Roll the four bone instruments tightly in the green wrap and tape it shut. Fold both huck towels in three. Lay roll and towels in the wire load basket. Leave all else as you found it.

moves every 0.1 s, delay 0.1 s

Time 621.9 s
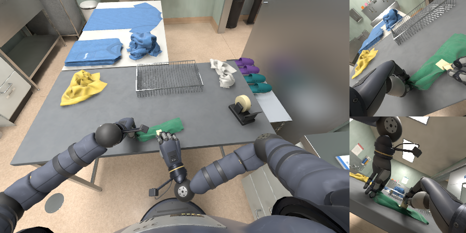C554 R483634325460544580491411545000t512543625i519549625m503550627r488547622l473549609e576606301 L455643333509600501514500401000t516463624i520447626m504451625r487453622l472451610e391606258 E494554

L500502500
Lm500506497
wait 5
L500500500
R500500500 L500499501499500499500
R500499499 L500496501498500498500
L499494501497501497500
L499493501497501497500
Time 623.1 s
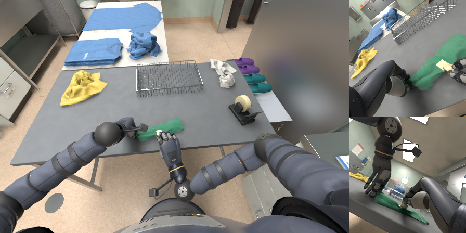C554 R483634325460544580491411545000t512543625i519549625m503550627r488547622l473549609e576606301 L455642333511599499514497401000t516463624i520447626m504451625r487453622l472451610e390605259 E494554

R500500499 L499493501497500497500
R501499498 L499494502497499497500i499518493
L500495502496500498500
L500495501496500498500t502474489
R500500499 L500495501497500498500m501507497
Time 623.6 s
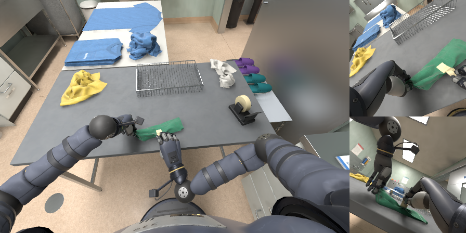C554 R484634324460544580491411545000t512543625i519549625m503550627r488547622l473549609e576606301 L455639334516598492513490401000t516463624i521447626m504451625r487453622l472451610e390604261 E494554

R500499499 L499495501497500498500t502473488
L500495501496499498500
R500499499 L500496501496499498500
R500499499 L500496502496500498500
R501498499 L500495502496500498500
